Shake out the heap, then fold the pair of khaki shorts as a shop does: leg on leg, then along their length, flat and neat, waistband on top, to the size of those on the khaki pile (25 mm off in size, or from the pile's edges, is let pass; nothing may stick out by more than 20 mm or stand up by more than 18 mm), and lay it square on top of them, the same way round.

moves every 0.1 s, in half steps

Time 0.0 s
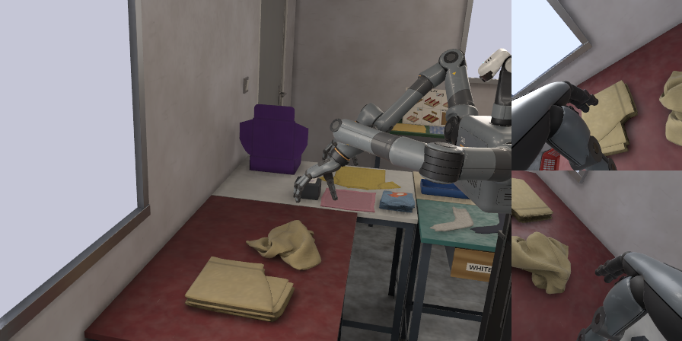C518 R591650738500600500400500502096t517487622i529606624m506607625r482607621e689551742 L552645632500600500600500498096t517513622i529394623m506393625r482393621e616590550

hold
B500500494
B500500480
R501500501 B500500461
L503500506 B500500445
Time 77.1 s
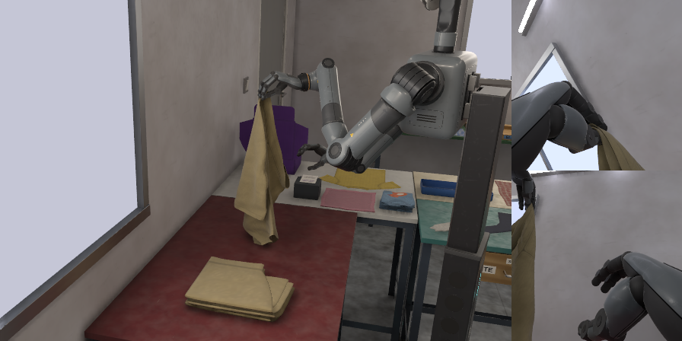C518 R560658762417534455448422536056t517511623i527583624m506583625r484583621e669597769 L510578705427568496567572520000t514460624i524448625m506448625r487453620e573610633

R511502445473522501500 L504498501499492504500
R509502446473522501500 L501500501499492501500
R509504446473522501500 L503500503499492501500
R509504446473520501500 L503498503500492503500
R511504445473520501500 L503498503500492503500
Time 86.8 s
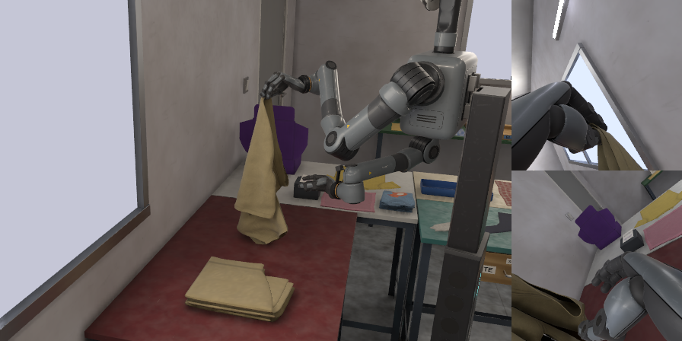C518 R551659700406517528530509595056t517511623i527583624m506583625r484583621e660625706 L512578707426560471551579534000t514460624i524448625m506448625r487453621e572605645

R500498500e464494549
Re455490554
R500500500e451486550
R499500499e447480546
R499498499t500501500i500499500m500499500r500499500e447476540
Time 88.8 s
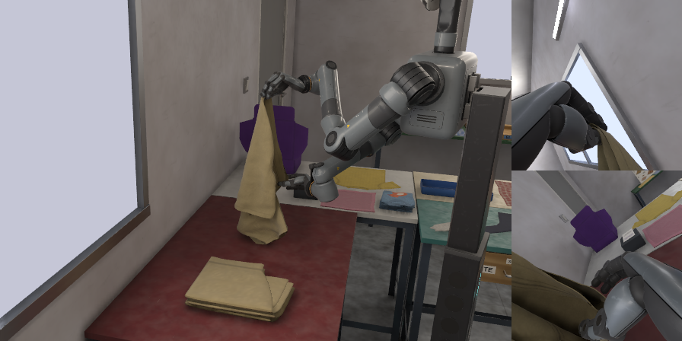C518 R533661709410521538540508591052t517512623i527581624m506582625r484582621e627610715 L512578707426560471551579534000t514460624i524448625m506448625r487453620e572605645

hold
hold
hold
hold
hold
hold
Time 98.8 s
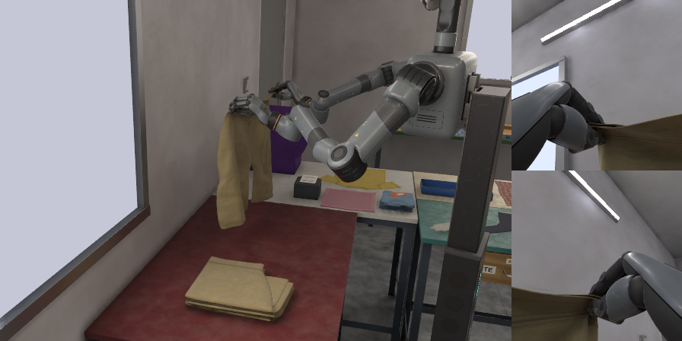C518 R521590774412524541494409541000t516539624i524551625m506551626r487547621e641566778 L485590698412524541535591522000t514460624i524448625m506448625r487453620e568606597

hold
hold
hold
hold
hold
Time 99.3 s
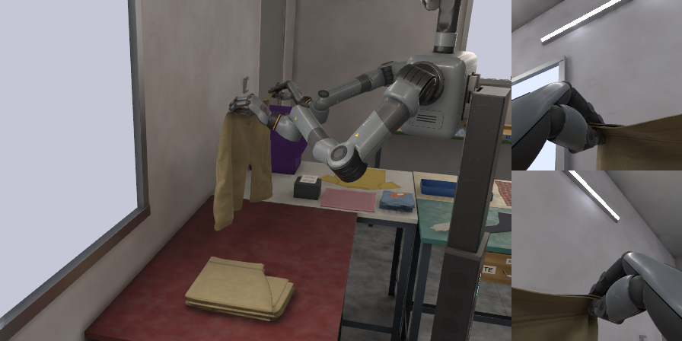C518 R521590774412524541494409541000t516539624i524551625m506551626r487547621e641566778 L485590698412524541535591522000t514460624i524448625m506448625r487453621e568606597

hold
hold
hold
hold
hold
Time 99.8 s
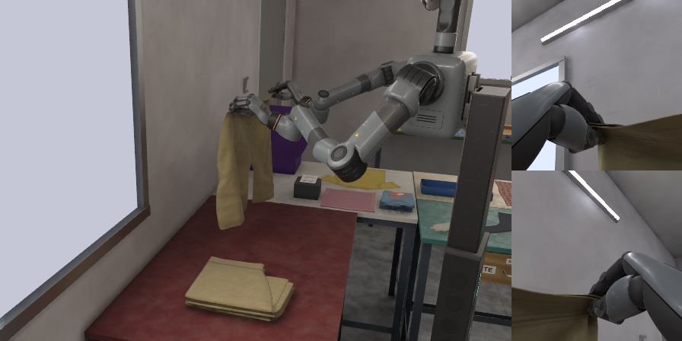C518 R521590774412524541494409541000t516539624i524551625m506551626r487547621e641566778 L485590698412524541535591522000t514460624i524448625m506448625r487453620e568606597

hold
hold
hold
hold
hold
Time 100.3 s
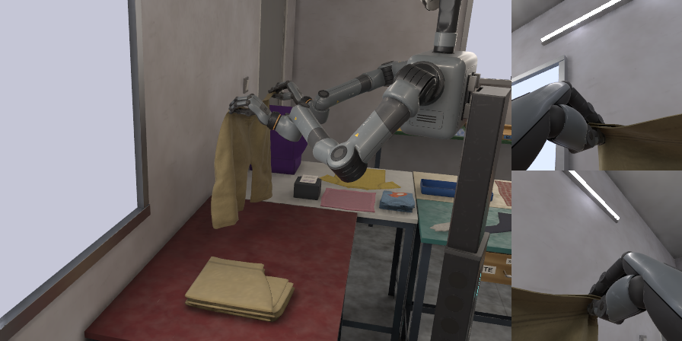C518 R521590774412524541494409541000t516539624i524551625m506551626r487547621e641566778 L485590698412524541535591522000t514460624i524448625m506448625r487453620e568606597

hold
hold
R527430488 L527430488
R550374477e549430531 L550374477
R544402480 L546404481
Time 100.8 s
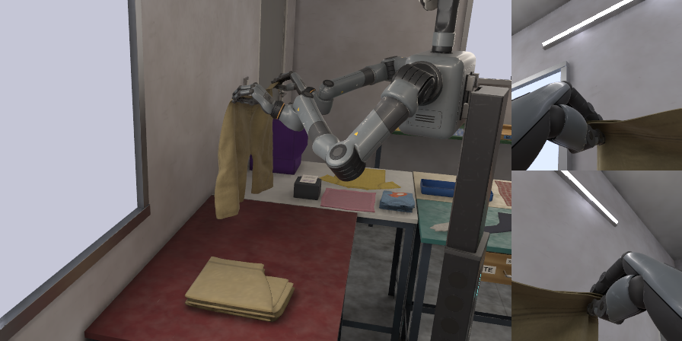C518 R524580773412524541494409541000t516539624i524551625m506551626r487547621e646559781 L488580696412524541535591522000t514460624i524449625m506448625r487453620e567603594

R524478488 L526480489
R519582493 L517582492
R520656492e495574486 L519656490e553536480
R516622493 L514620495
R511528495 L513530496
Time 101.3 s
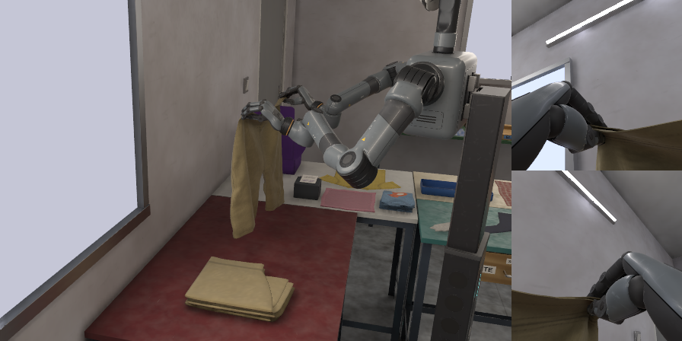C518 R532593769412525541494409541000t516539624i524551625m506551626r487547621e647568780 L496593693412525541536591521000t514460624i524449625m506448625r487453620e574608590

R533422485 L533424485
R556360474e548422526 L554362476
R546392478 L547392480
R520476489 L521476490
R511582495 L511582495
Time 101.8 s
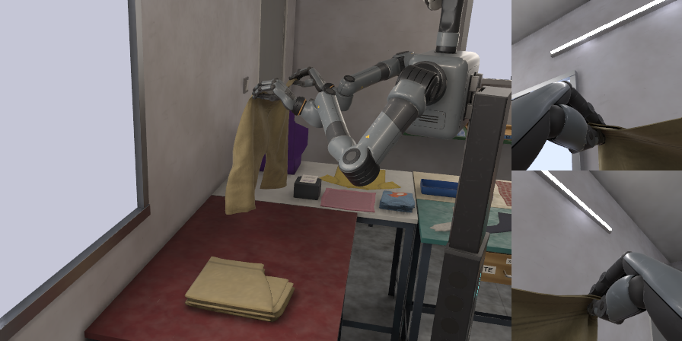C518 R541575765412524541495409541000t516539624i524551625m506551626r487547621e654557784 L505575688412524541535591522000t514460624i524448625m506448625r487453620e573605586

R517650495e493572487 L516648490e551526478
R516614493 L516612493
R510538493501500501500 L513538496
L510500496
hold
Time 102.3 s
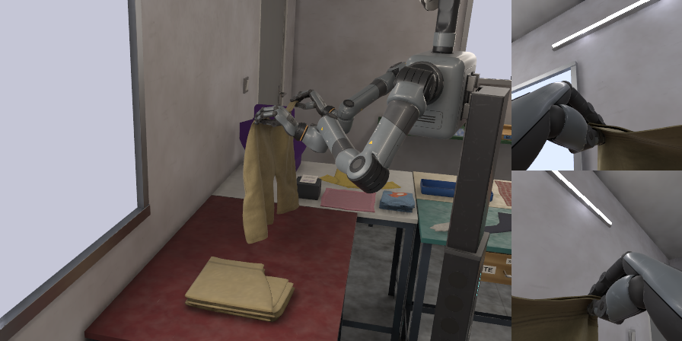C518 R544596764412524541495409541000t516539624i524551625m506551626r487547621e653568782 L508596687412524541535591522000t514460624i524449625m506448625r487453620e581608583

R503498500
hold
hold
hold
R500498500 L500498500
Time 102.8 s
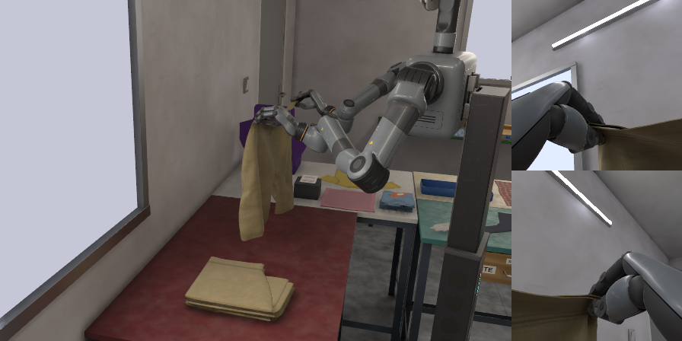C518 R544596764412524541494409541000t516539624i524551625m506551626r487547621e653568782 L508596687412524541535591522000t514460624i524449625m506448625r487453620e581608583

L499498499
hold
hold
L500500500
hold
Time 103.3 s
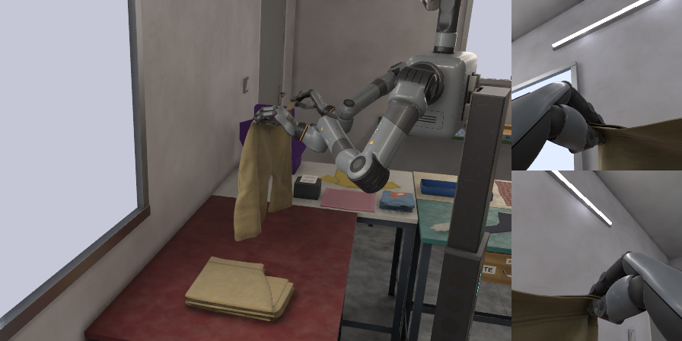C518 R544596764412524541495409541000t516539624i524551625m506551626r487547621e653568782 L507596687412524541535591522000t514460624i524449625m506448625r487453620e580608584

hold
R503498500
hold
hold
hold
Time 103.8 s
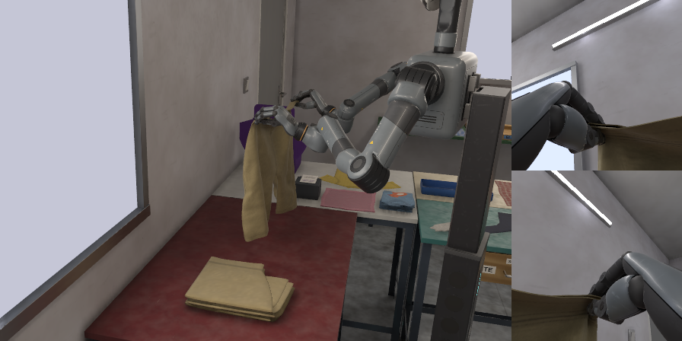C518 R544596764412524541495409541000t516539624i524551625m506551626r487547621e653568782 L508596687412524541535591522000t514460624i524449625m506448625r487453620e580608583

hold
hold
hold
hold
hold
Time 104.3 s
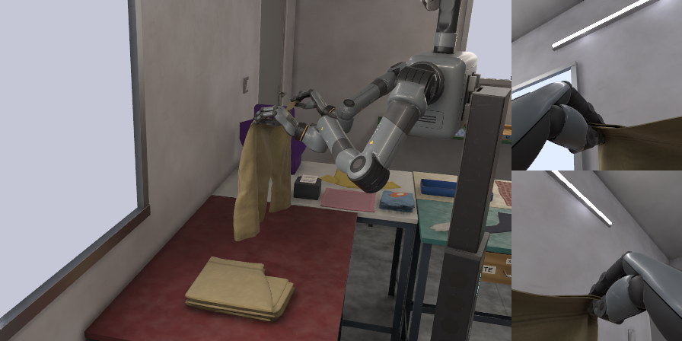C518 R544596764412524541495409541000t516539624i524551625m506551626r487547621e653568782 L508596687412524541535591522000t514460624i524449625m506448625r487453620e580608583

hold
hold
hold
hold
hold
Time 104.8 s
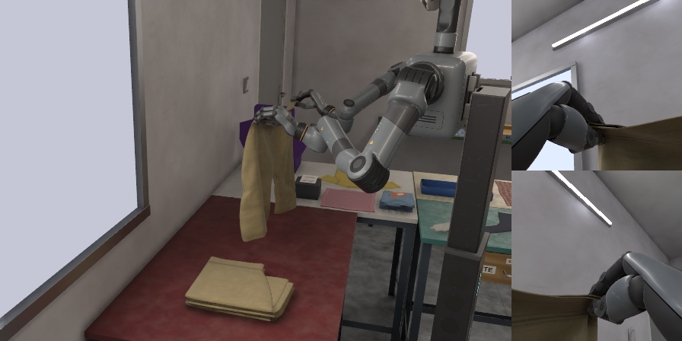C518 R544596764412524541495409541000t516539624i524551625m506551626r487547621e653568782 L508596687412524541535591522000t514460624i524449625m506448625r487453620e580608584

hold
hold
hold
hold
hold
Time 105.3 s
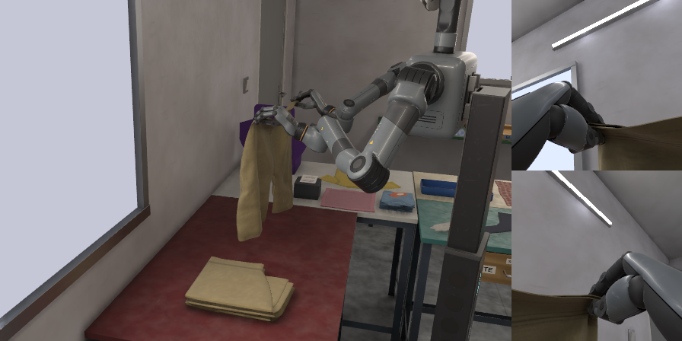C518 R544596764412524541495409541000t516539624i524551625m506551626r487547621e653568782 L508596687412524541535591522000t514460624i524449625m506448625r487453620e580608584

hold
hold
hold
hold
hold
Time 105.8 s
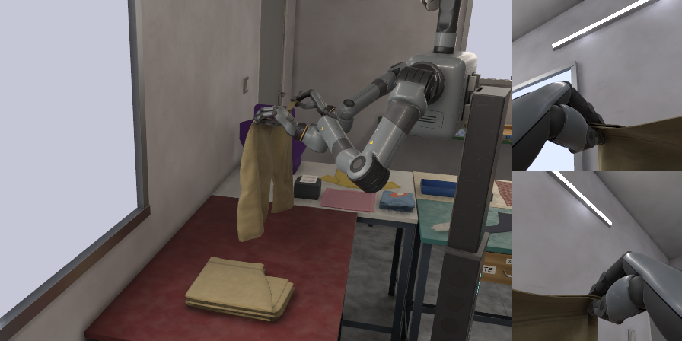C518 R544596764412524541495409541000t516539624i524551625m506551626r487547621e653568782 L508596687412524541535591522000t514460624i524449625m506448625r487453620e580608584

hold
hold
hold
hold
hold
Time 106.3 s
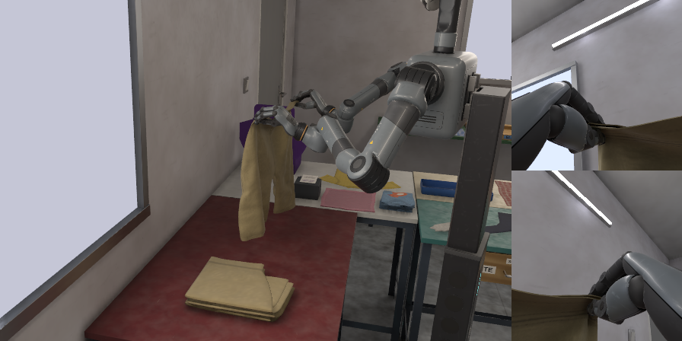C518 R544596764412524541495409541000t516539624i524551625m506551626r487547621e653568782 L508596687412524541535591522000t514460624i524449625m506448625r487453620e580608583

hold
hold
hold
hold
hold
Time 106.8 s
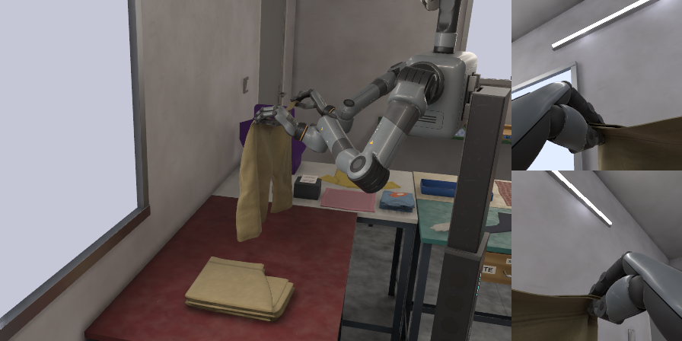C518 R544596764412524541495409541000t516539624i524551625m506551626r487547621e653568782 L508596687412524541535591522000t514460624i524449625m506448625r487453620e580608584

hold
hold
hold
hold
hold
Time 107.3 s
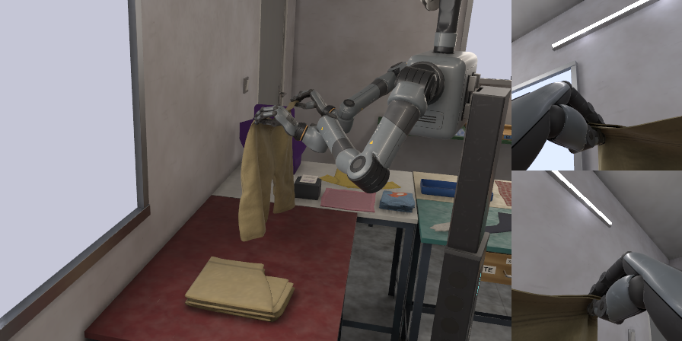C518 R544596764412524541495409541000t516539624i524551625m506551626r487547621e653568782 L508596687412524541535591522000t514460624i524449625m506448625r487453620e580608584

hold
R471502514 L471502514
R442506526 L442506526
R427508534 L429508533
R427510534e458504485 L427510534
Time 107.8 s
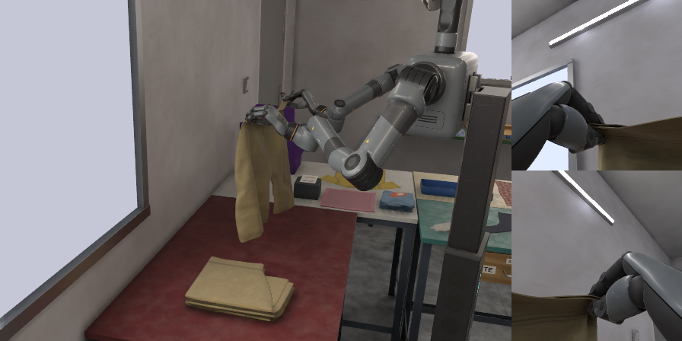C518 R534597769412523542495409540000t516539624i524551625m506551626r487547621e648570780 L498597692412524541535591522000t514460624i524448625m506448625r487453620e576609590

R430508531499500499500 L430508531
R434506530 L433506528
R434504530 L436504529
R434506530 L436506529e467484546
R432508533 L432508530
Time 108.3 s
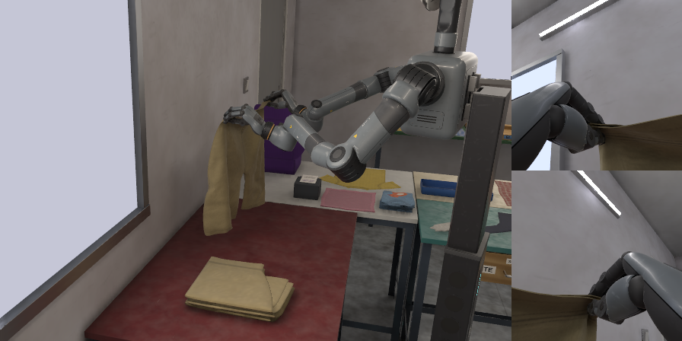C518 R515599777412524541494409541000t516539624i524551625m506551626r487547621e635573774 L479599701412524541535591522000t514460624i524449625m506448625r487453620e567607603

R429508533e450504465 L430508531
R430508531e447504459 L433508531
R433506531e443508452 L432506530
R434508530e440510441 L433504528
R439506529e439508431 L440504527
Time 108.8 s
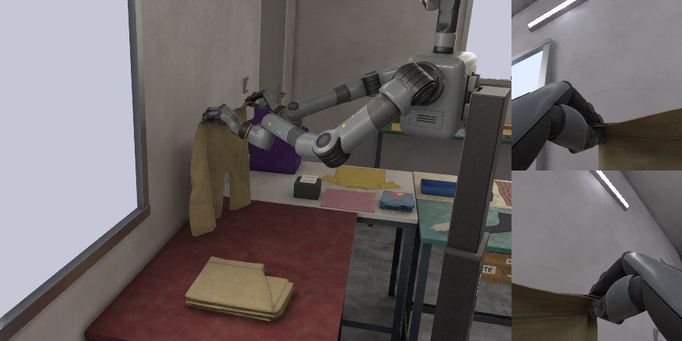C518 R495602786412524541494409540000t516539624i524551625m506551626r487547621e620575761 L460602710412524542535591521000t514460624i524448625m506448625r487453620e559601619

R463506516499500499500 L464502518
hold
L503498497
hold
hold
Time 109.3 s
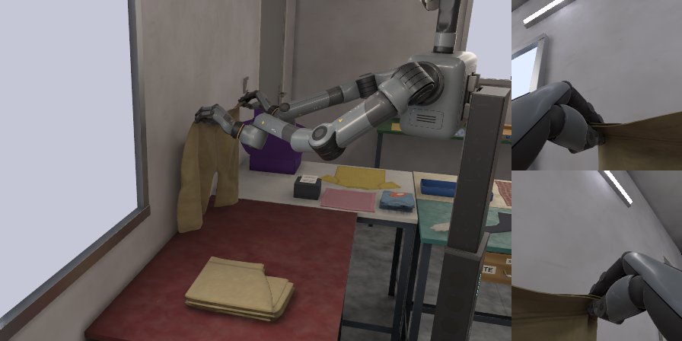C518 R491602789412525541494409541000t516539624i524551625m506551626r487547621e615576755 L455602712412524542535591521000t514460624i524448625m506448625r487453620e558598625

hold
hold
R500500500
hold
hold
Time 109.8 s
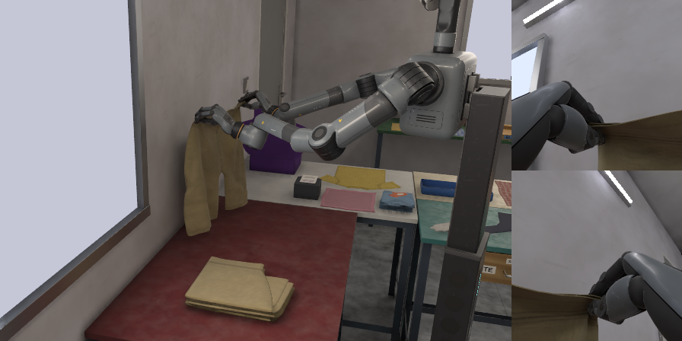C518 R490602789412525541494409541000t516539624i524551625m506551626r487547621e615576755 L455603712412524541535591521000t514460624i524448625m506448625r487453620e558598625

hold
R526522489 L524522488499500499500
R546546478500500497500 L546548478497500497500
R554556476499500496500 L556558474497498497500
R557552476499500496500 L557552476497498497500
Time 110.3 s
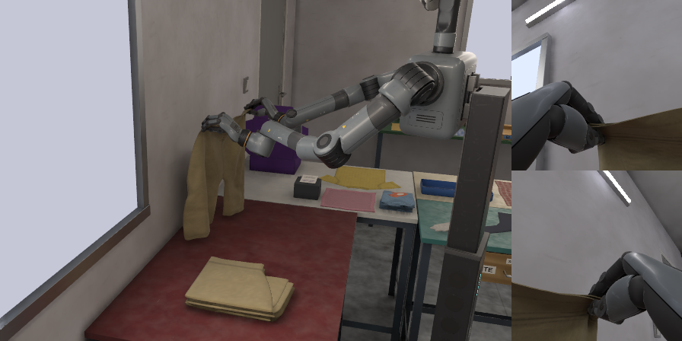C518 R497609786413526541492409541000t516539624i524551625m506551626r487547621e621579760 L461610709413526541537591520000t514460624i524448625m506448625r487453620e562604619

R557554476499500496500e535516522 L557554476497500494500e526524461
R556556474499500493500e532514519 L556556474497502494500
R553556474499498493500e532514516 L553558474494502494500
R553558474499498493500e531516515 L553558474494500494500
R554558476500500492500 L556558474494500494500
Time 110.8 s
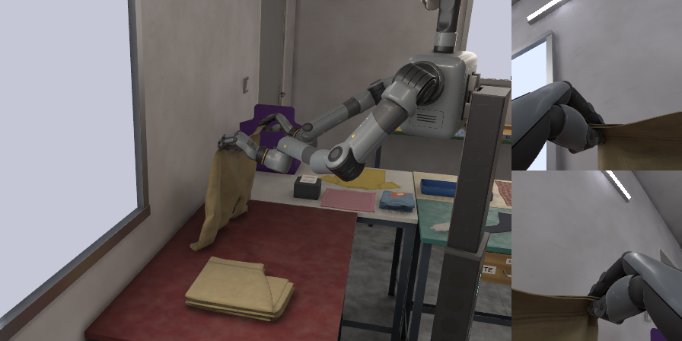C518 R514627778414533540486411543000t516539624i524551625m506551626r487547621e631584765 L478627701414533540542589516000t514460624i524448625m506448625r487453620e570610608

R556556474500500492500 L557558476494502494500
R557556476499498493500 L556556474494502494500
R556558474497498491500 L556556474494500494500
R554556476497500491500e524516502 L556558474494500494500
R554556476499500493500e520514500 L554556476496502493500
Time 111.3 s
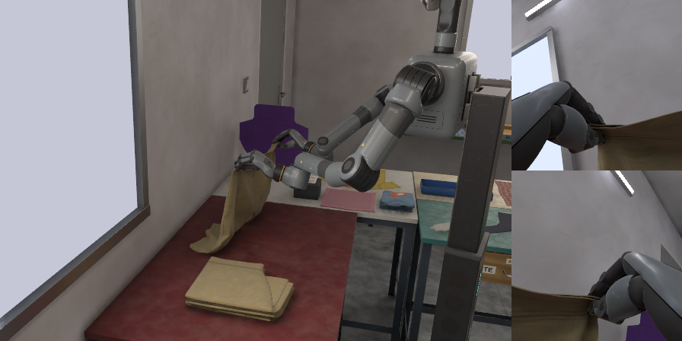C518 R529643771417540539479413544000t516539624i524551625m506551626r487547621e639589767 L493643694417540538547587511000t514460624i524448625m506448625r487453620e579614600

R554558476499498493500 L554558476496502493500
R553558474500498492500 L553558474494500494500
R556556474500500492500 L556558474494500494500e524506482
R556558474497500491500m500487493 L556556474494500494500
R554556476497498491500 L556556474494502494500
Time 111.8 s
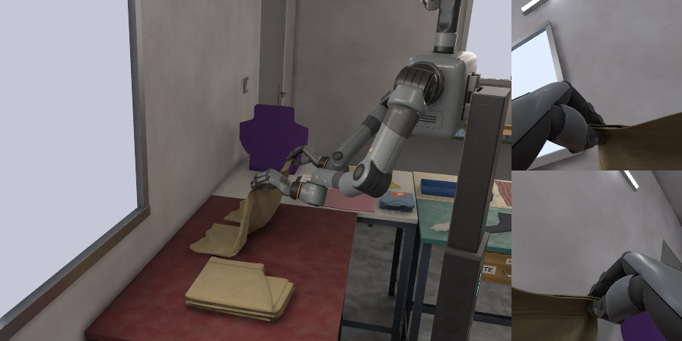C518 R544659764420547538472415545000t516539624i524551625m506551626r487547621e645595766 L508659687420547537552585507000t514460624i524448625m506448625r487453620e587617594

R554556473499498493500e517520492 L556558474494502494500
R554554476500498492500e514518492 L553556474494500491500
R553552477499500490500e519518490 L551552475494500491500
R551552475497500489500e519518490 L551550475494502491500
R551552475496498490500e519518490 L553550477494502491500
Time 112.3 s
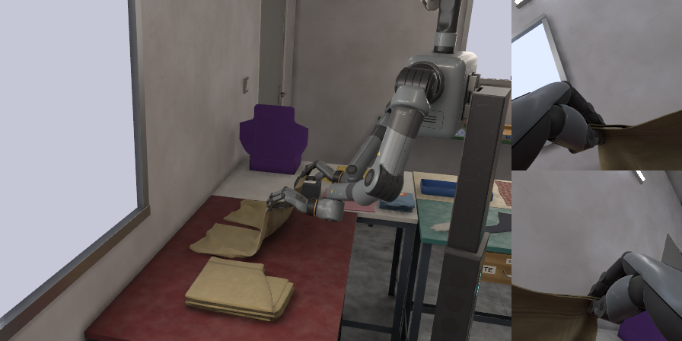C518 R559674757424554536464419546000t516539624i524552625m506551626r487547621e650600763 L523674680424554536559581502000t514460624i524448625m506447625r487453620e594618590

R553550477497498491500e519518490 L551552475493502493500
R553550477499498490500e519518488 L553552474493502493500
R551550475497498489500e520520486 L551550475494502491500
R551552475497498489500e517520483 L551552475494502491500
R554552476497498489500e517522483 L551550475493500493500
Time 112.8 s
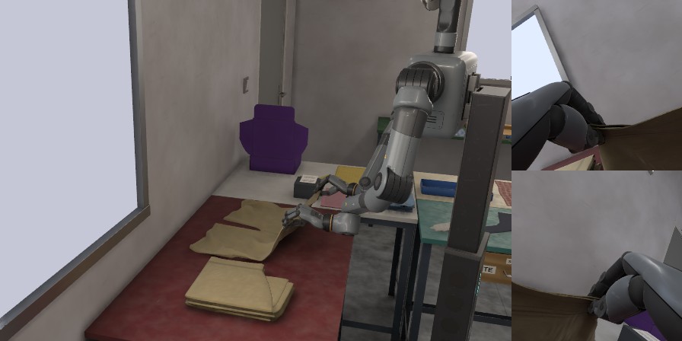C518 R573689750429562533456424547000t516539624i524552625m506551626r487547621e655606759 L537689673429562534564577496000t514460624i524448625m506447625r487453620e601619589

R554550476497498491500e516522482 L553550474493500493500
R553550477497498491500e516522479 L553550477494502491500
R551552475497498489500e516522476 L551552475493502490500
R551552475497500489500e516522476 L553552474494502491500
R554550476497500489500e517522475 L553550474494502491500
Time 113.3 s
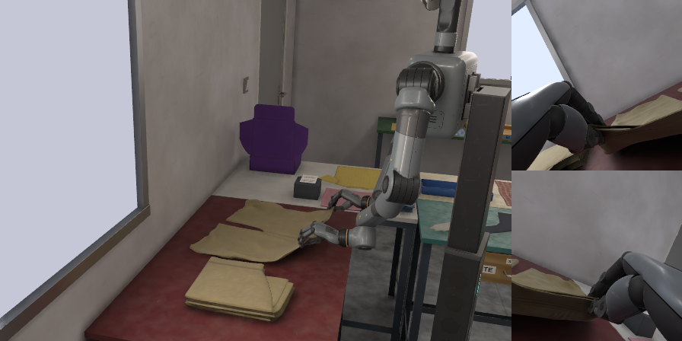C518 R588703743434569531448429548000t516539624i524552625m506551626r487547621e660611753 L552703666434569531570571491000t514460624i524448625m506447625r487453620e607620589

R561546471497498489500e520518478 L561546471493502490500
R570542469497496489500e524516482 L567542469492502491500
R571538467497496489500e526516483 L571538467492504491500
R567536469497496489500e524514482 L567536469492504491500
R540522481499498493500e513508488 L540522481
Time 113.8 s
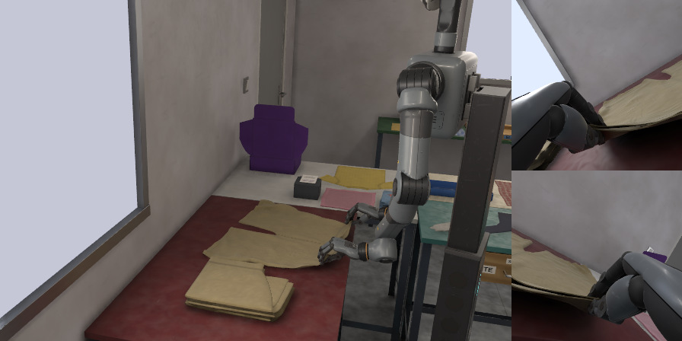C518 R606715734441576527440436548000t516539624i524552625m506551626r487547621e666616748 L570715658441576527575564484000t514460624i524448625m506447625r487453620e614621589

R514508495 L513508493
hold
hold
hold
R500498500
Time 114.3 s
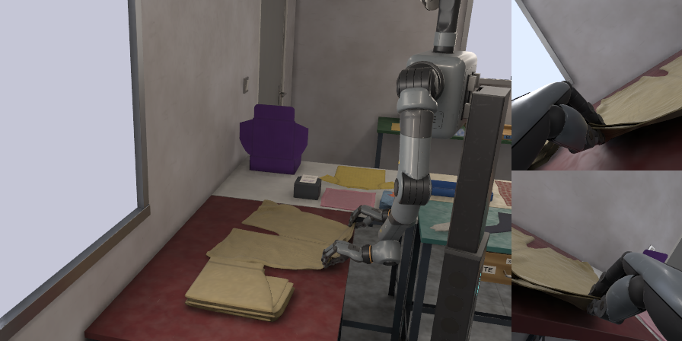C518 R608716734442577527439437548000t516539624i524552625m506551626r487547621e667616747 L572716657441576527575564483000t514460624i524448625m506447625r487453620e614621589

hold
hold
Lt507467484i498520491r500499501
Rt504523490i499490495m500495495r500506501 Lt505478490i499512495m500504496r500494501
Rt502502497i501508500m500508498r499513501 Lt504499497i500495499m500492499r499489501
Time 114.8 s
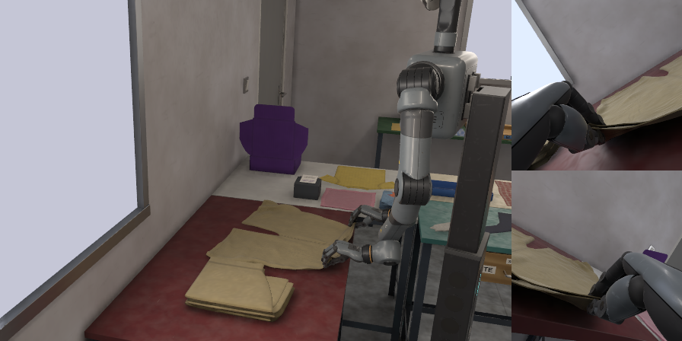C518 R608716734442577527439437548000t516540624i524552625m506551626r487548621e667616747 L572716657441576527575564483000t514460624i524448625m506447625r487451621e614621589

Rt501487500i501514501m500515499r498520500 Lt503514499i501485500m500490498r498481500
Rt501483500i501514499m500513499 Lt503517500i502483500m500487499r499484500
Rt500483501i501512500m500512500r499510499 Lt502516501i501485499m500489500
Rt500493500i501506500m500506500 Lt500507501i501494500m500494501r500496500
Rt500499500i500502500m500502500 Lt500501501i500499500
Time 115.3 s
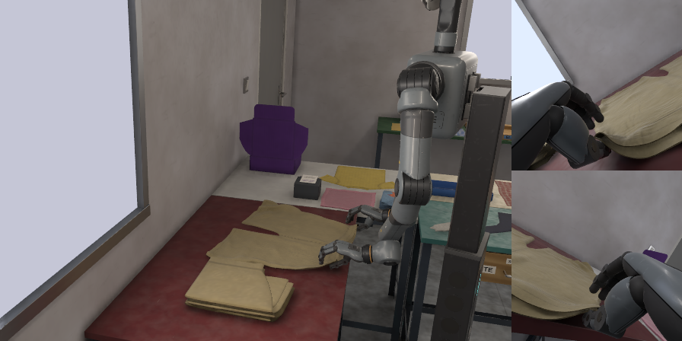C518 R608716734442577527439437548030t517523624i526569625m506569625r485569621e667616747 L572716657441576527575564483029t517477623i526430624m506431624r486432621e614621589

hold
Lt500499500
hold
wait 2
R513500499 L510502490
R528500498 L520502481
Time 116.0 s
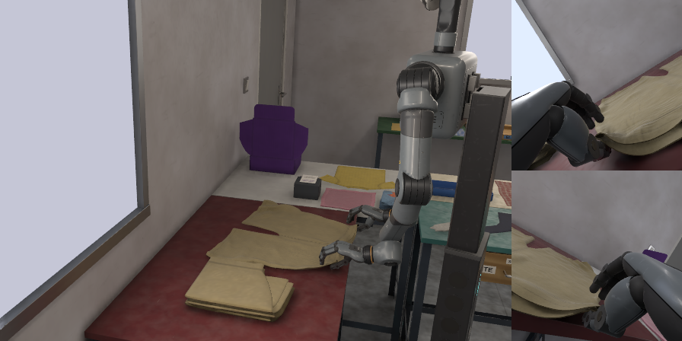C518 R610716734442577527439437548029t517524624i526569624m506569625r485569621e667616747 L573716656441576527575564483028t517476624i526431625m506431624r485431621e615621588

R535500496 L526500475
R535500496 L527498476
R535502496 L526498478
R531496498 L522496479
R524466505e511480534 L513468479e498480458
